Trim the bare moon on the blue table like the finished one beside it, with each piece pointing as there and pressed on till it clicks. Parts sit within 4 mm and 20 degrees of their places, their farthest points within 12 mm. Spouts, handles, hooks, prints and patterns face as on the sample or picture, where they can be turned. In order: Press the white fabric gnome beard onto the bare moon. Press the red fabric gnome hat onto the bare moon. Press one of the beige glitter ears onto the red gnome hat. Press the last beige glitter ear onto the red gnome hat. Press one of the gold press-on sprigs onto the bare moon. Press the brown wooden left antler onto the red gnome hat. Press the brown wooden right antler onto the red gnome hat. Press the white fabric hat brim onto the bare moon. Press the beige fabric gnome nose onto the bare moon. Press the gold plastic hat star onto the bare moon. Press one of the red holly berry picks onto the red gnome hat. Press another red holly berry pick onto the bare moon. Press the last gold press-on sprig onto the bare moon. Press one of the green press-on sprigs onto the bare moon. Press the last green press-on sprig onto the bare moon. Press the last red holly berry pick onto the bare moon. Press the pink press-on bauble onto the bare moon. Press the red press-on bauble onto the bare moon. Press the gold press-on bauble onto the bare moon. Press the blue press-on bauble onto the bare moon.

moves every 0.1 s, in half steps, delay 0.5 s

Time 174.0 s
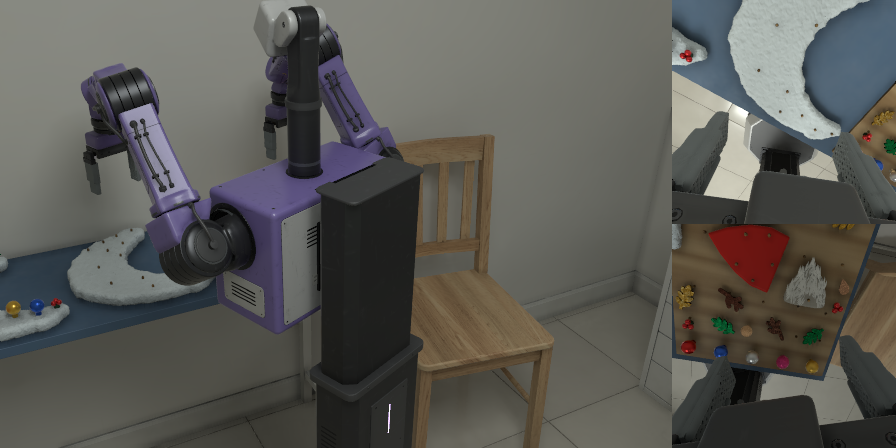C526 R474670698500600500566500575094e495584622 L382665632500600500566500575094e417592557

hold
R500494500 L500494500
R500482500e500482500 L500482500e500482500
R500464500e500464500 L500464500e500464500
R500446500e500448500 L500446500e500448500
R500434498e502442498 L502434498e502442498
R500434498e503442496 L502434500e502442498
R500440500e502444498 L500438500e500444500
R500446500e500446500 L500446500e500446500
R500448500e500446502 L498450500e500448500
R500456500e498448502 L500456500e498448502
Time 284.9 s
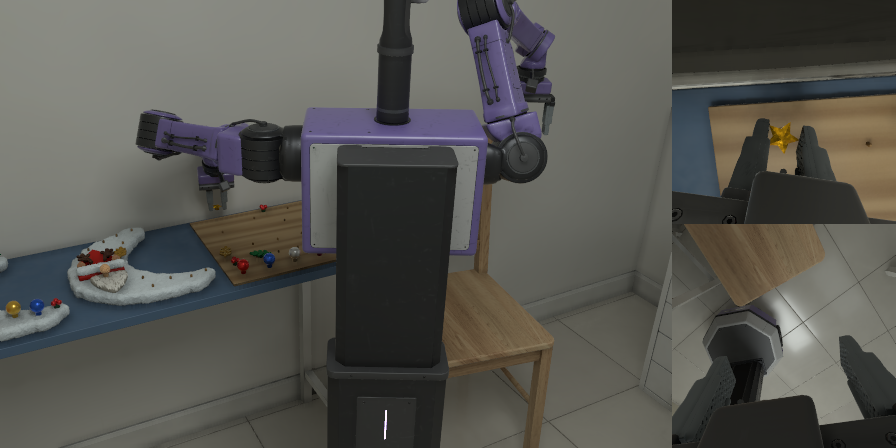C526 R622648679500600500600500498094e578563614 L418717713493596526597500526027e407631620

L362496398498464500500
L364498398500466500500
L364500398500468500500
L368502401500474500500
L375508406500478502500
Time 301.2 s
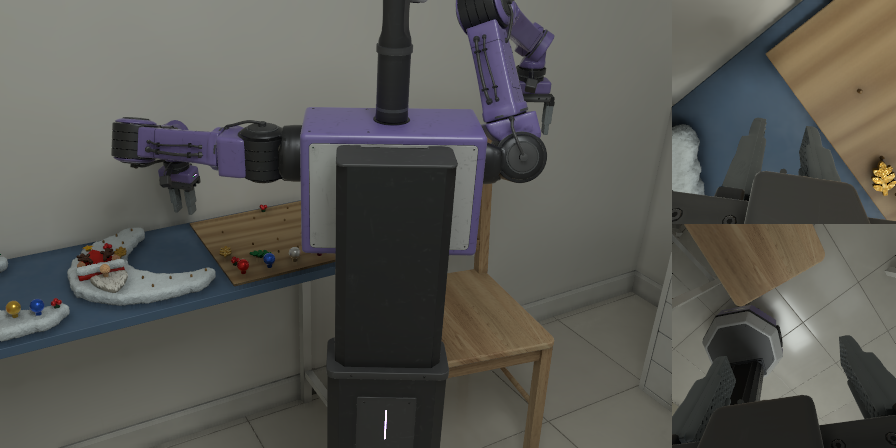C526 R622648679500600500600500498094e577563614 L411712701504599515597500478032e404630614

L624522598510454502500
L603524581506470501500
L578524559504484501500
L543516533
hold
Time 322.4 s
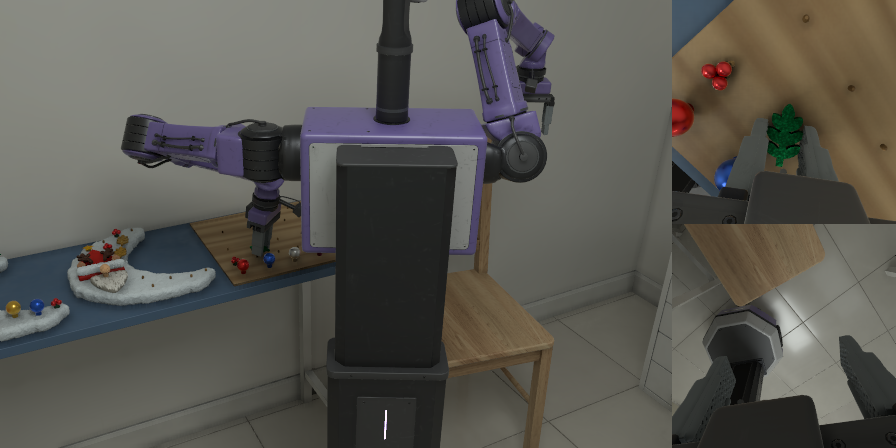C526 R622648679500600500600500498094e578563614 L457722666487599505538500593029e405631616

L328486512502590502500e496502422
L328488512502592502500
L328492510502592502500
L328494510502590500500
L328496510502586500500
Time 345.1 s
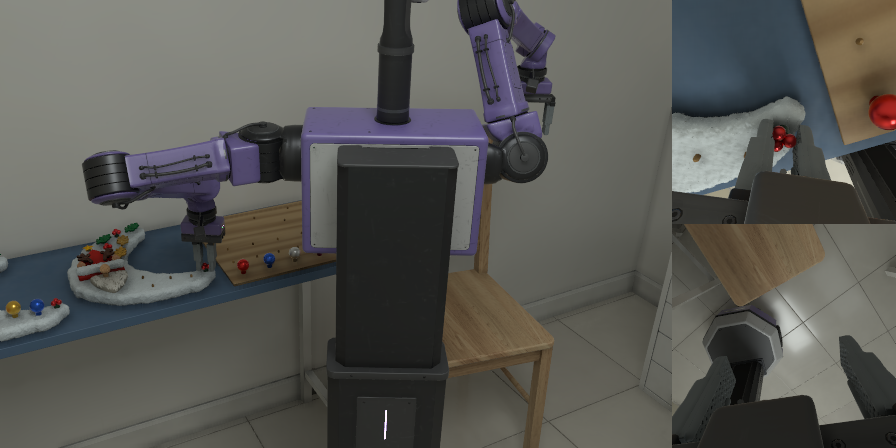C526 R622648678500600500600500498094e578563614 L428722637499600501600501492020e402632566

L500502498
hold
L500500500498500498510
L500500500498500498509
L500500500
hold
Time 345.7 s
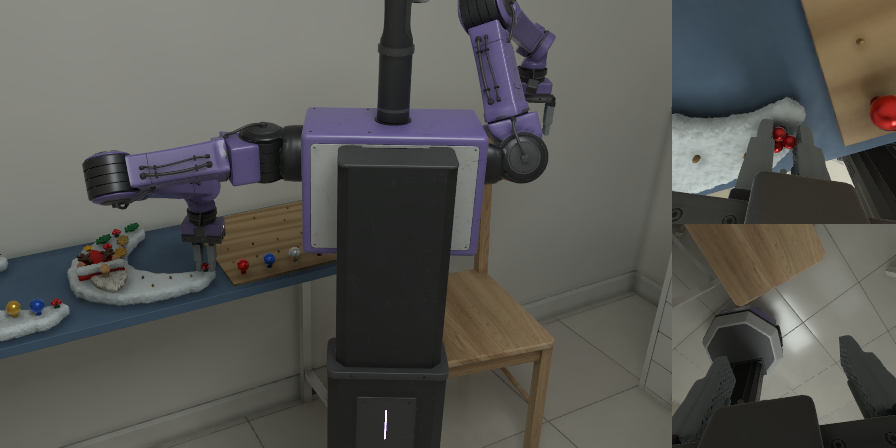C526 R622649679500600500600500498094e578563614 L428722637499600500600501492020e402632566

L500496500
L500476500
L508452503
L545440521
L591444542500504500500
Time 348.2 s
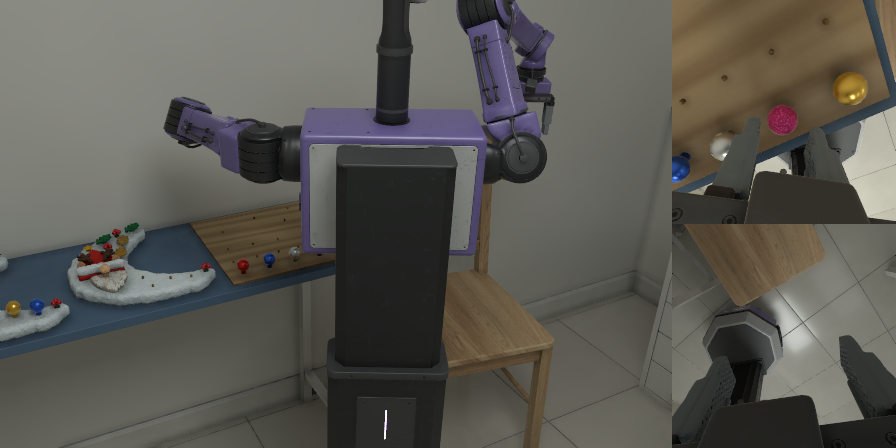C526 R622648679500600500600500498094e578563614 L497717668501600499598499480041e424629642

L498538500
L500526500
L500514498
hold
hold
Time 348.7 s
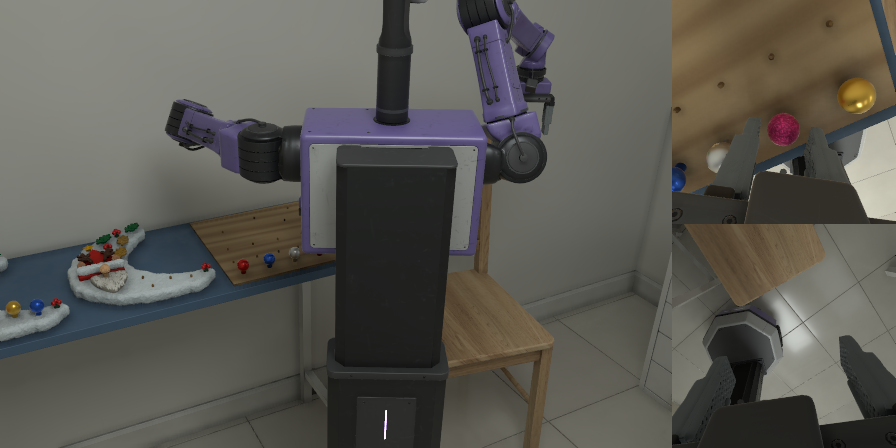C526 R622648679500600500600500498094e578563614 L496723669500600500598500479041e425632643

hold
L500500500500502500460
hold
hold
hold
hold
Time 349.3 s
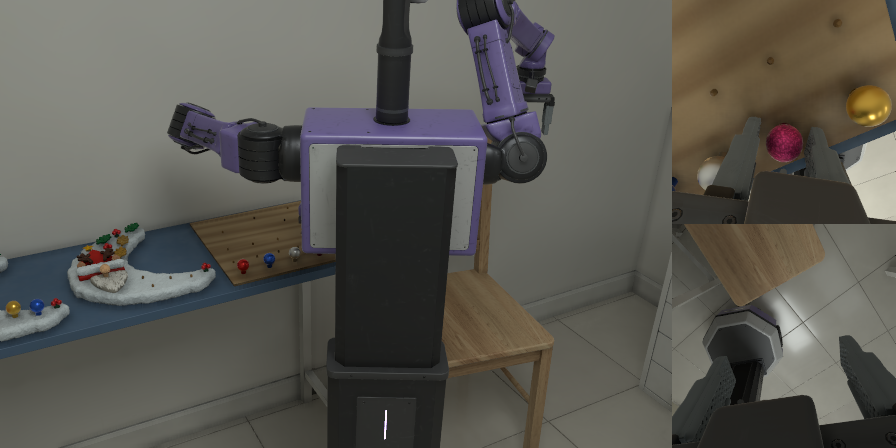C526 R622648679500600500600500498094e578563614 L496726669500600500598500479041e426633643

hold
L500476500e495496495
L494452497
L462430486500498500500
L422426470500496502500
L382438453500494502500e400474385
L359454444498494502500e393490352
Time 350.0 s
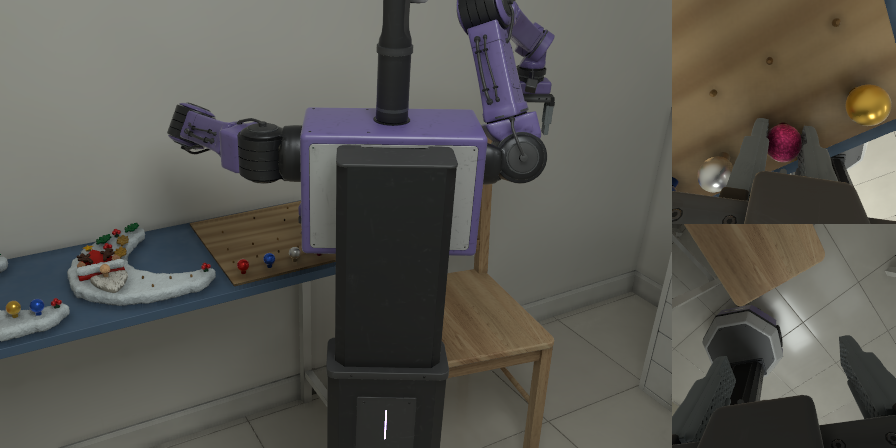C526 R622648679500600500600500498094e578563614 L496726669501600500598499479028e425633643

L348468438498492500500
L344476437498492502500
L344484437500492502500
L344488435500492502500
L344492435500492502500
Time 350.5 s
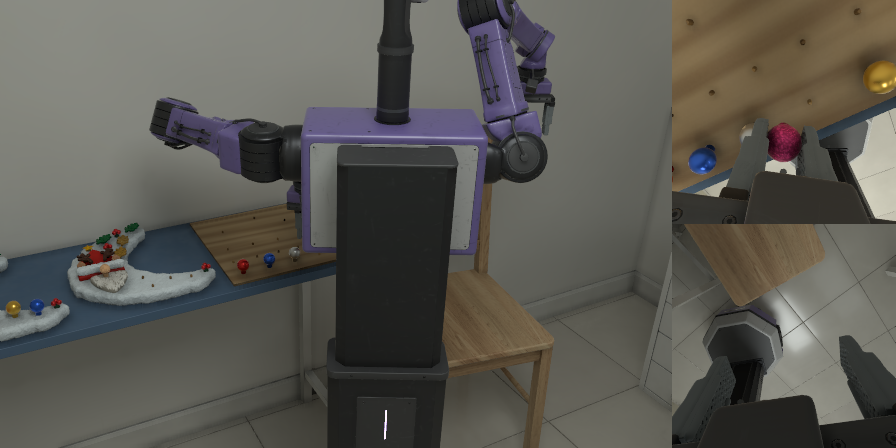C526 R622649679500600500600500498094e578563614 L483713664500600501598500481028e410627626

L342494435498492502500
L340500435498490502500e529516341
L340502437498490502500e538514362
L340506435
L342508437499494504500
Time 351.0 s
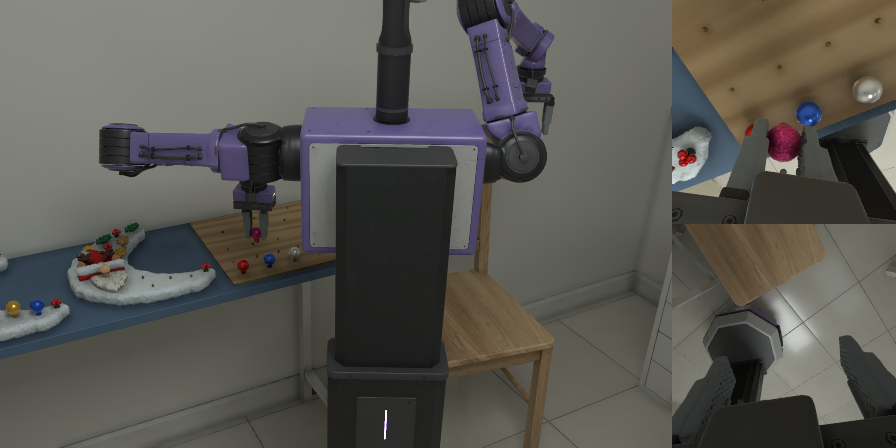C526 R622648679500600500600500498094e578563614 L451708652501600501599499486028e399631585

L344514435500494502500
L351520441500494502500
L378528451
L410532464
L451526478e507514493
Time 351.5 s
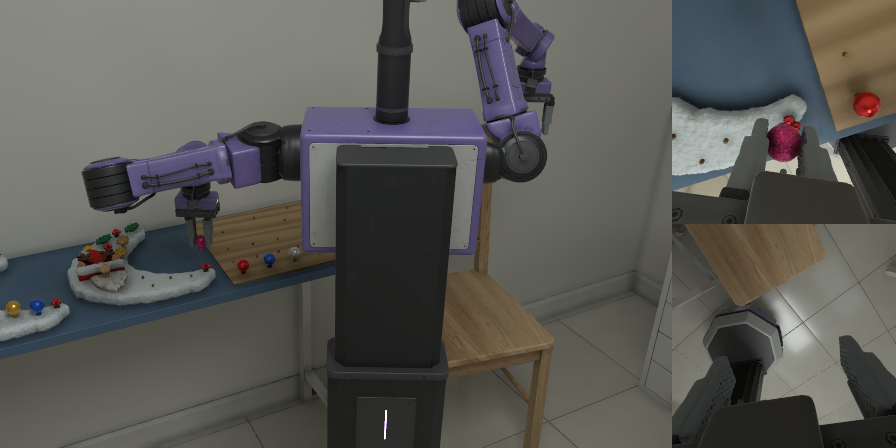C526 R622648679500600500600500498094e578563614 L419708639501600500600499492028e406635556

hold
L494504497
hold
hold
L498512498
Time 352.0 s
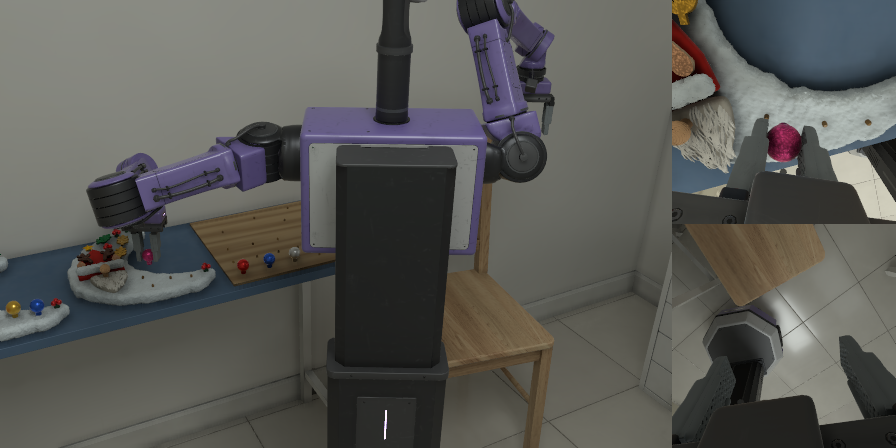C526 R622648679500600500600500498094e578563614 L393713629501600500600499495028e410637549

L496522497
L498528498
L498526500
L500522500
L500518500
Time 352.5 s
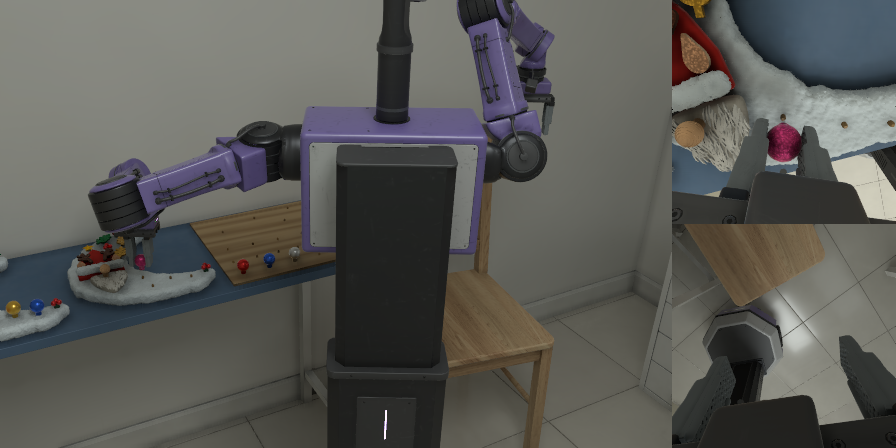C526 R622648679500600500600500498094e578563614 L392714628500600500600500495028e410638549

hold
hold
hold
hold
hold
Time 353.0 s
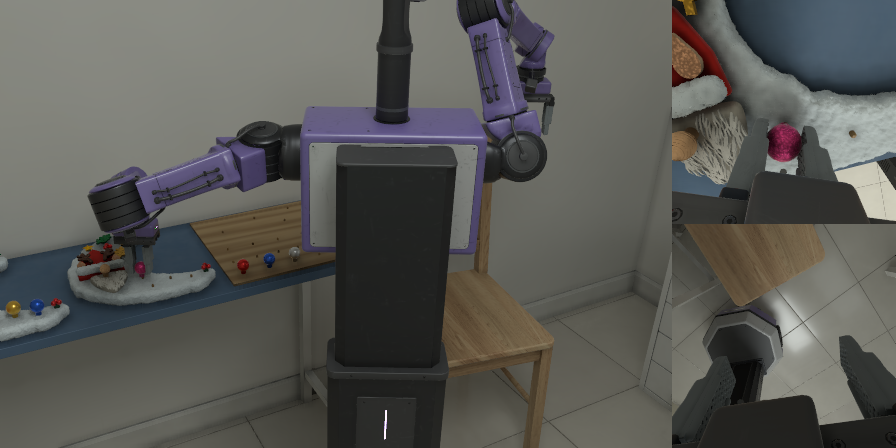C526 R622648679500600500600500498094e578562614 L392719628500600500600500495028e409638550

L500512500
L500520500
L500520500
hold
L498520498
L498520498498500500500
hold
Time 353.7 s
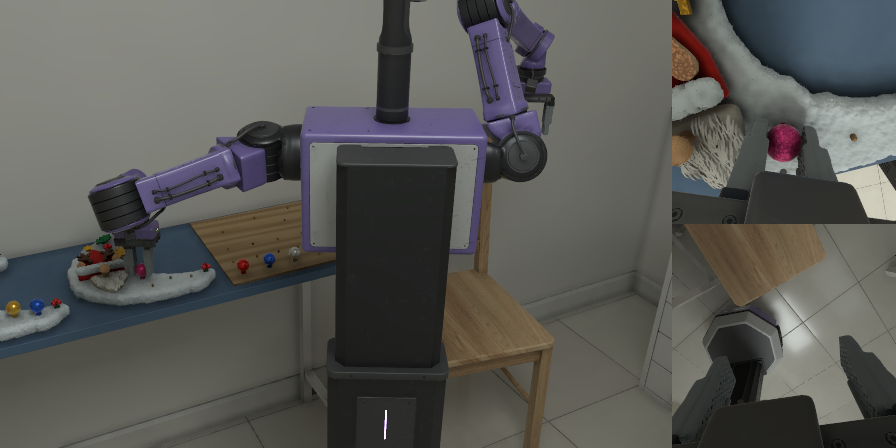C526 R622648679500600500600500498094e578562614 L392721628500600500600500495028e409638551

hold
L498510498
L498502498
L498500498
L498500500498500500510
L498500500500500500509
hold
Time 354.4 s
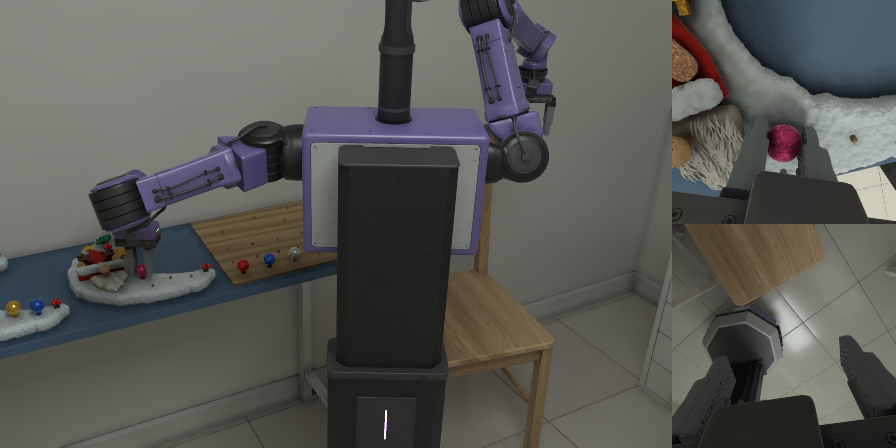C526 R622649679500600500600500498094e578563614 L392721628499600500600501495028e409638551

hold
L502496500
L502474500
L510448502e506494489
L545428513500504500500e504486490
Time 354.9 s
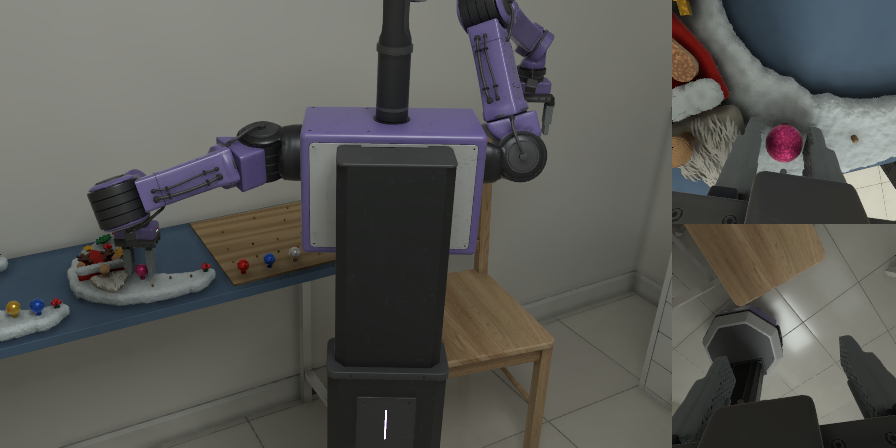C526 R622648679500600500600500498094e578563614 L391721628500600500600500495037e409638551

L591426526500508500500e498484502
L634446539498512500500e485478518
L659470545498512500504e475486543
L669496548498514500500
L671512549498514498500
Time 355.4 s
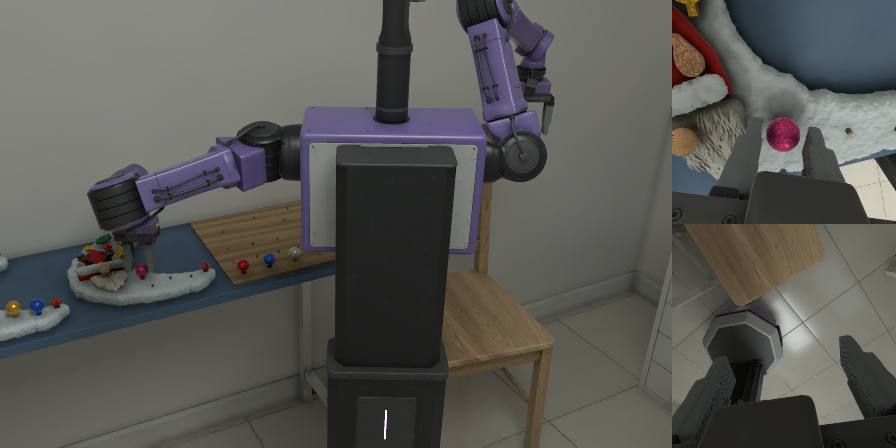C526 R622648679500600500600500498094e578563614 L393714628500600500600500495037e410637549

L669526548500514498500
L661536545500512498500
L630544536500510498500
L593548525
L550536514
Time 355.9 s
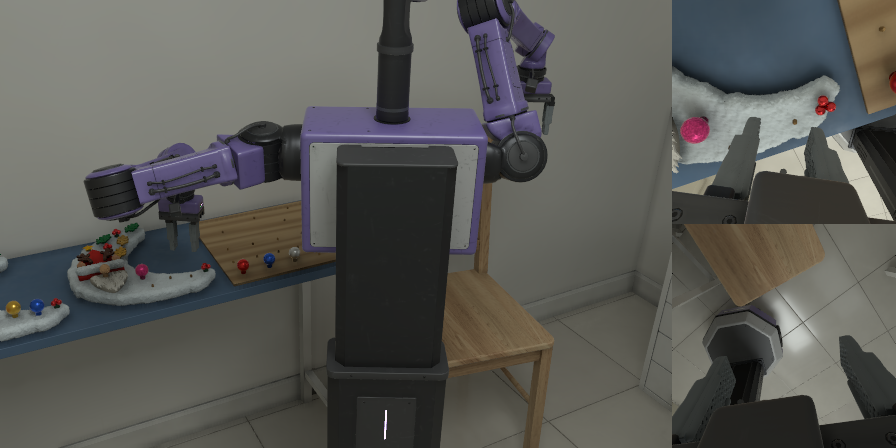C526 R622648679500600500600500498094e578563614 L424708637499600499599501486041e405634558

hold
hold
hold
hold
hold
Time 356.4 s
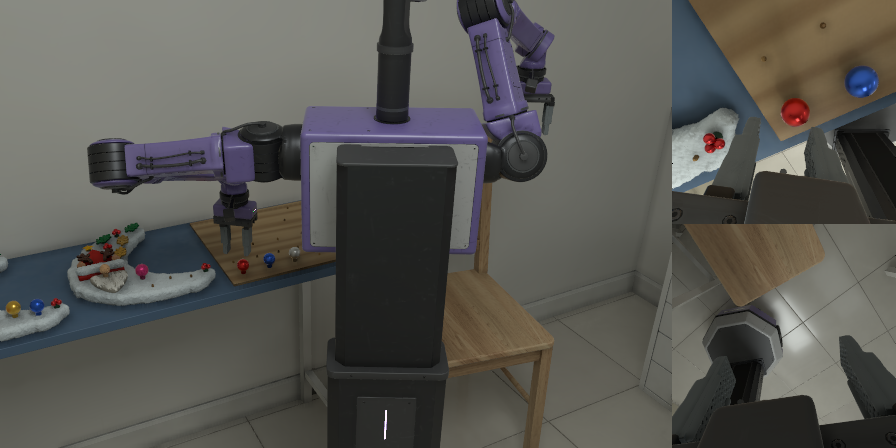C526 R622649679500600500600500498094e578563614 L449716644499600499598500479041e399631584

hold
L500516502
L502530502502500500500
L502542502
L502544502
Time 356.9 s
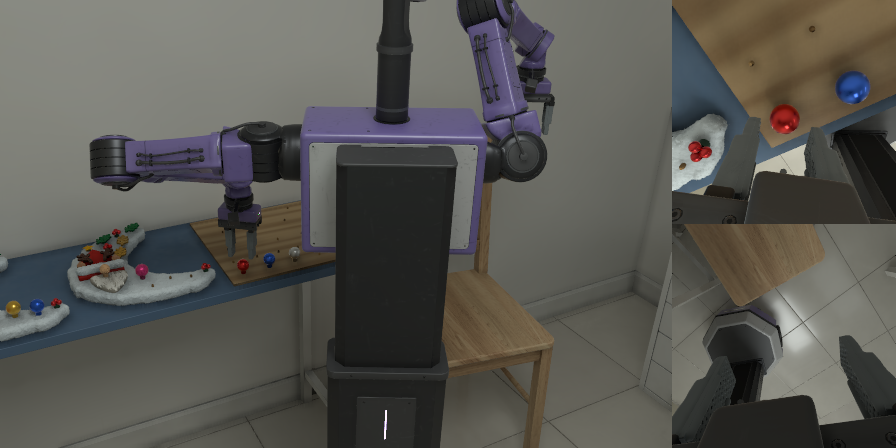C526 R622648679500600500600500498094e578563614 L449717644500600499598500480041e399631585

L500538500
L500528500
hold
hold
hold
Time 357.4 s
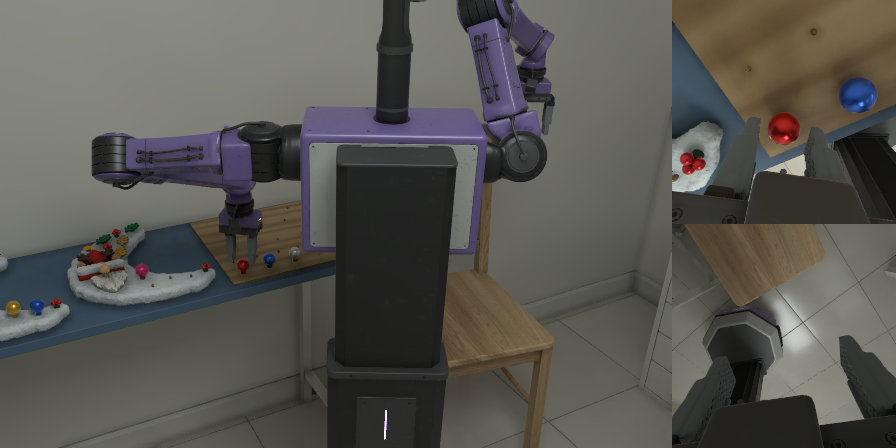C526 R622648679500600500600500498094e578563614 L450723645500600500598500479041e399631589

L500500500500500500460
hold
hold
hold
hold
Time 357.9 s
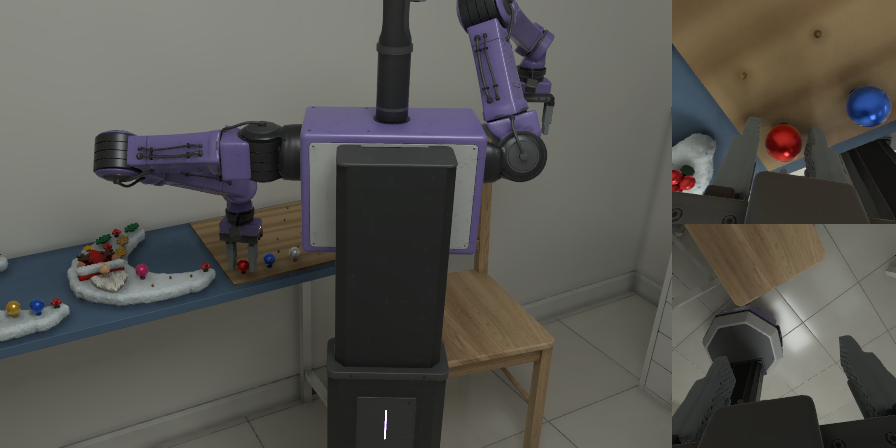C526 R622648679500600500600500498094e578563614 L450726645500600500598500480041e399631591

hold
L500476500
L494450497
L467424481500498500500
L429418461500494500500
L392430441500490500500
L368448427500486500500
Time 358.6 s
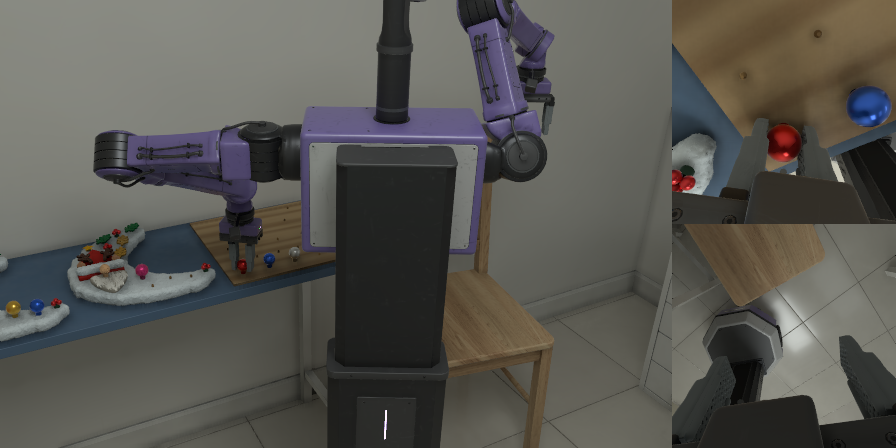C526 R622648679500600500600500498094e578563614 L450726645500600500598500480028e399631591

L354470421498486500500
L351484418498484502500
L350500420498486502500
L358512423500488502500
L384524438500492502500e540514450
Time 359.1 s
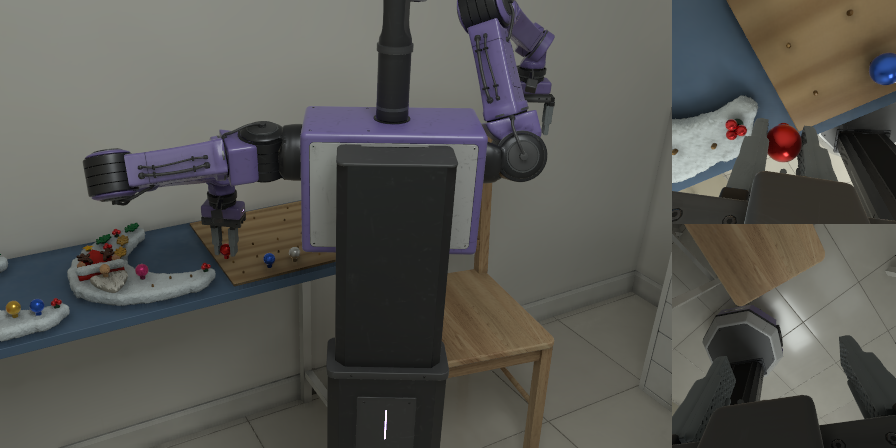C526 R622648679500600500600500498094e578563614 L435711637501600501599500484028e403633563

L416532453500494502500
L454528473
hold
hold
hold
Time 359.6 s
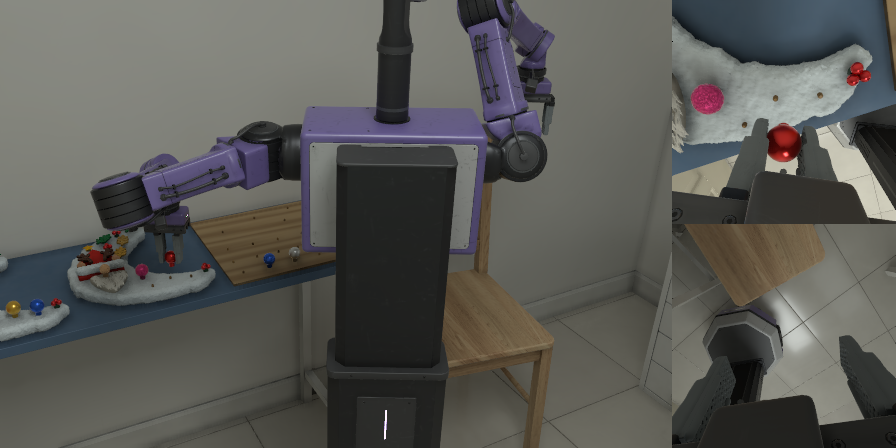C526 R622648679500600500600500498094e578563614 L406711622501600501600499493028e415634541

hold
hold
L500512502
L500522502
L500528502
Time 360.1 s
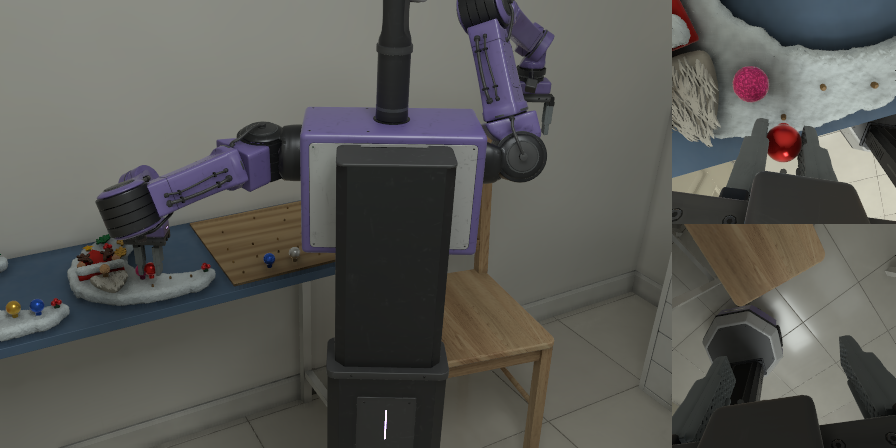C526 R622648679500600500600500498094e578563614 L400714619500600500600500494028e417636540

L500526502
L500522500
L500518500
L500512500
hold
hold
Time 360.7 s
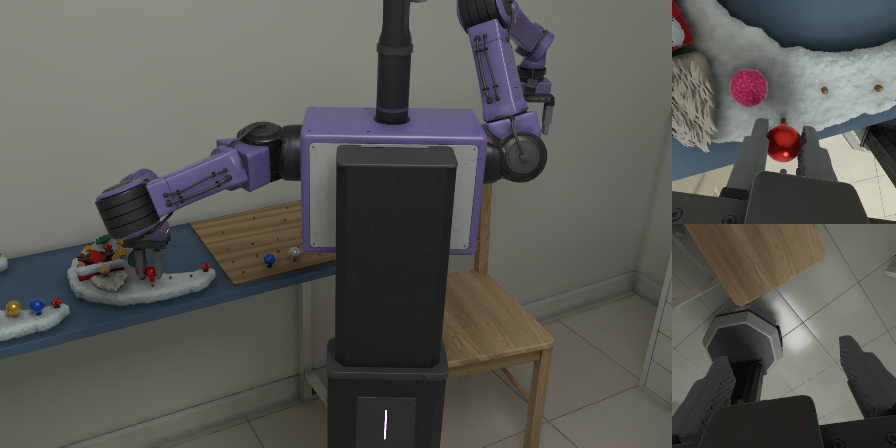C526 R622648679500600500600500498094e578563614 L400718619500600500600500494028e416637541

hold
L500512500
L500520500
L500520500
hold
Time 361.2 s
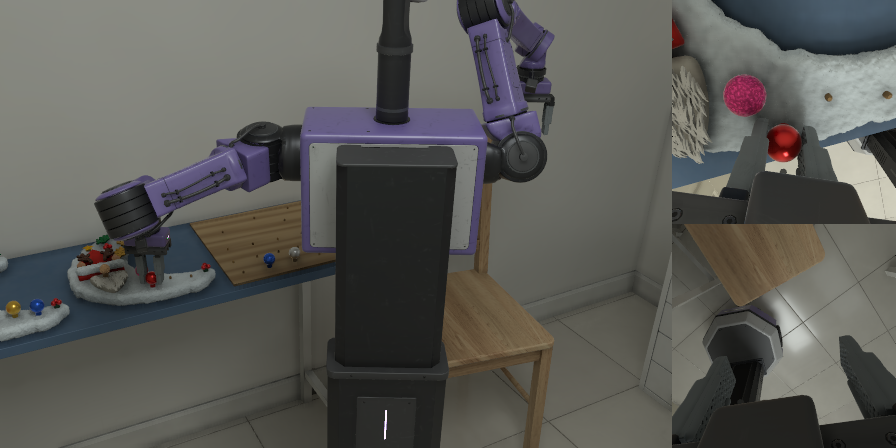C526 R622648679500600500600500498094e578563614 L400720619500600500600500494028e415637541

L500520500498500498500
hold
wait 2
L500510500
L500502500
L500500500
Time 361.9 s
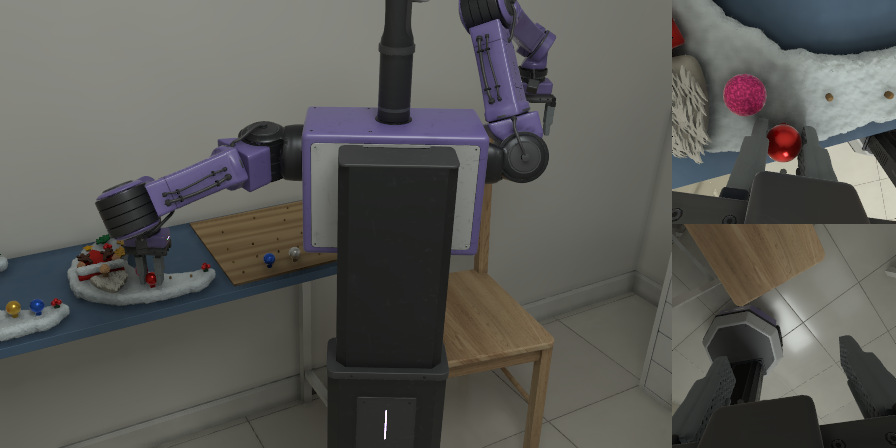C526 R622649679500600500600500498094e578563614 L400721619499600500600501495028e415637542

L500500502500500498510
L500500502500500498509
hold
hold
L502496500
L502474500e505498493
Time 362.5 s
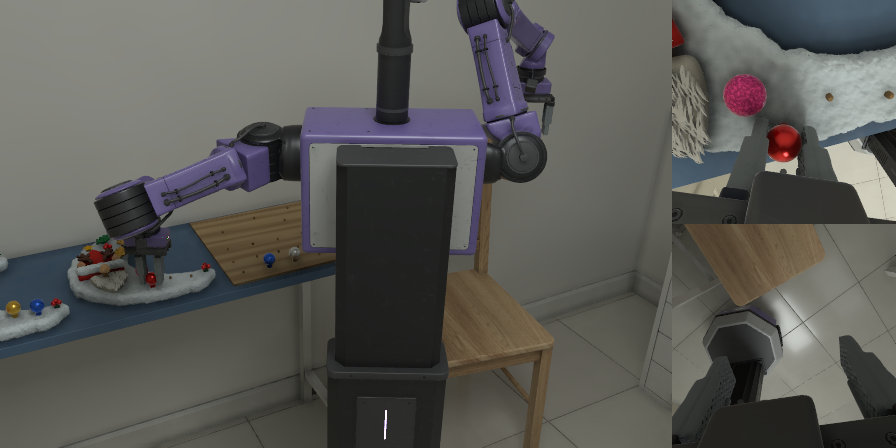C526 R622648679500600500600500498094e578563614 L400721619500600500600500495038e415637541

L506450501e507492491
L532426515500502500500e503482492
L564418532e491474507
L603432554500504500500e473478530
L629454569498504500504
L646474577500506500500
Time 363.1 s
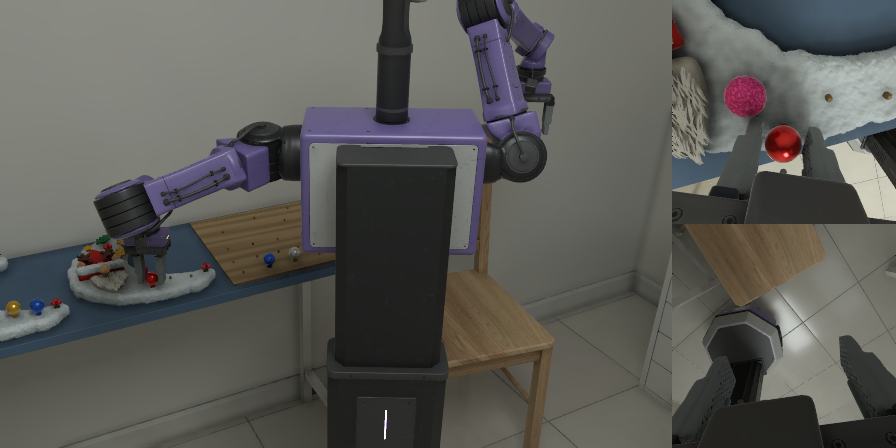C526 R622648679500600500600500498094e578563614 L400719619500600500600500494037e416637541

L652486578500506498500
L656492579500508498500
L656496579
L656500579500508498500
L655504581500508498500
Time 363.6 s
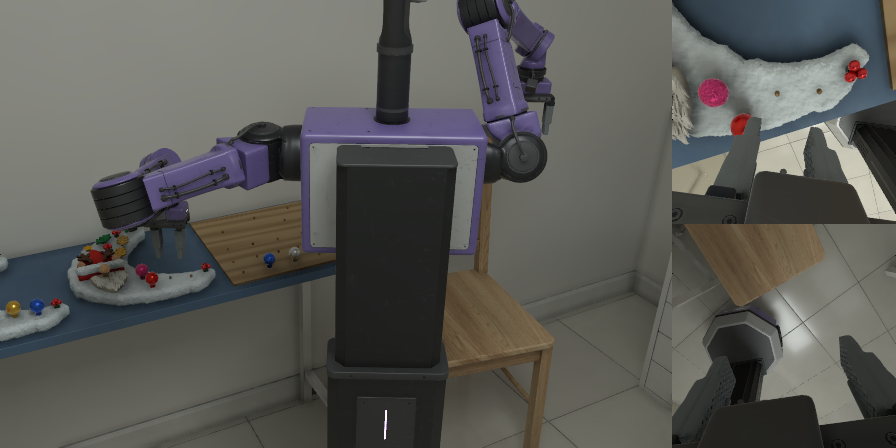C526 R622648679500600500600500498094e578563614 L417705628500600500600500493041e410632548

L655508581500508498500
L655510581500508498500
L655512581500506498500
L654516580500506498500
L654520580502506498500e602498680
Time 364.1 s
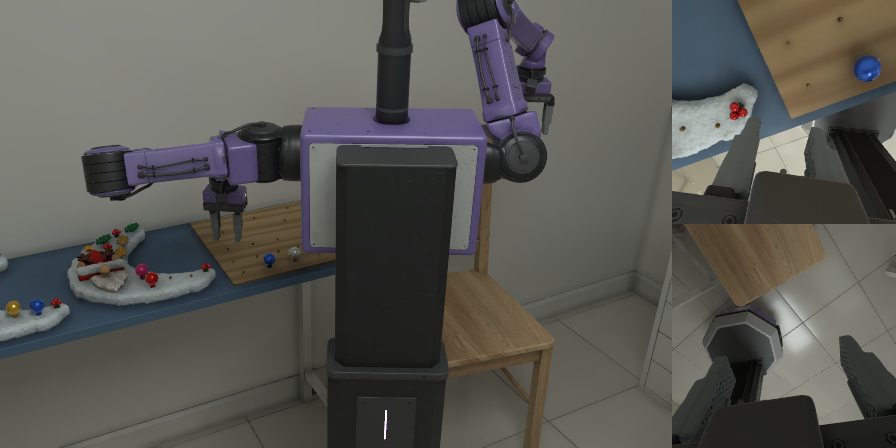C526 R622648679500600500600500498094e578563614 L448704644500600500599500488041e399630583

Re500504498 L654524580502506498500e617508658
L650532578502506498500e627520635
L642538575e625524610
L614546560
L580546543
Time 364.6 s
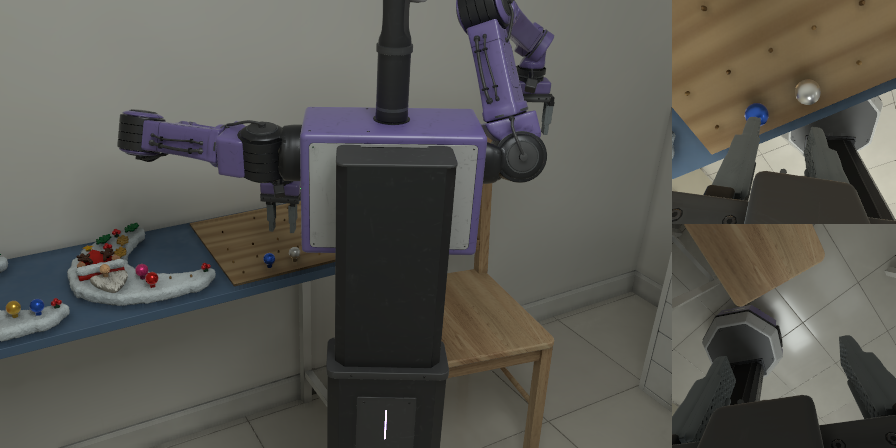C526 R622648679500600500600500498094e578563614 L480706660500600499598500483041e411627627

L543534525
hold
hold
L500502502
hold
